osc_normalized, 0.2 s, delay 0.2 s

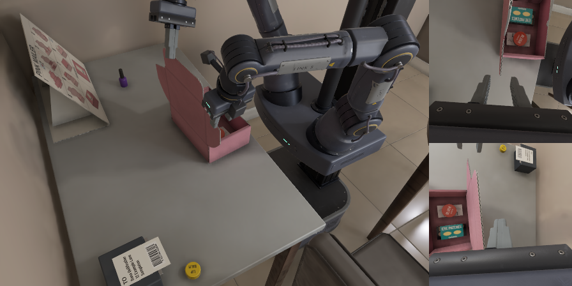R 540 -71 343, 34 41 -85, 91 9 41, 0. L 493 125 254, -1 -31 -95, -99 -10 4, 35. Base. Camera 784 627 800, -32 -59 -74, -88 47 1

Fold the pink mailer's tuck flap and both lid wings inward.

[-0.019, -0.006, -0.104, 0.000, 0.000, 0.000, 0.99, -0.002, -0.056, -0.166, 0.000, 0.000, 0.000, 0.37, 0.000, 0.000, 0.000]
